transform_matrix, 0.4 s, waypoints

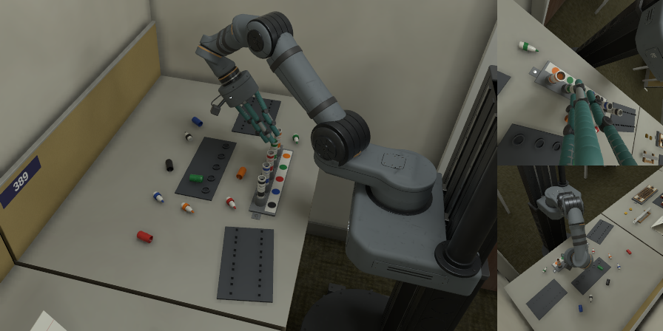R 411 -217 865, -62 11 -78, -76 13 63, 27. Base. Camera 223 851 1705, 17 -73 -66, -97 -26 3
matrix: -0.171 -0.764 -0.622 0.411 -0.985 0.132 0.108 -0.217 -0.001 0.631 -0.776 0.865; gripper: 0.027
base: 0.000 0.000 0.000

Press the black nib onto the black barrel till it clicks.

matrix: -0.153 -0.770 -0.619 0.422 -0.988 0.114 0.102 -0.220 -0.008 0.627 -0.779 0.877
